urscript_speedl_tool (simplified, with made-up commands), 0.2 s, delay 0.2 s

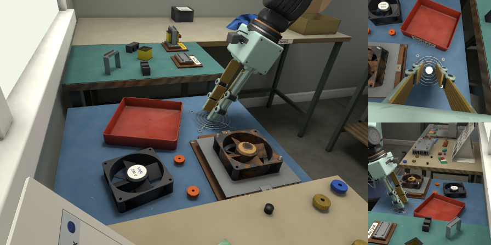R 108 374 619, -42 90 -8, -19 -1 98, 43. Camera 413, 3 57 82, 100 -6 0

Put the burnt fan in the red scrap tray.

speedl(in_tool([0.046, -0.006, -0.095, -0.01, 0.06, 0.00]), a=5)
rq_move(134)
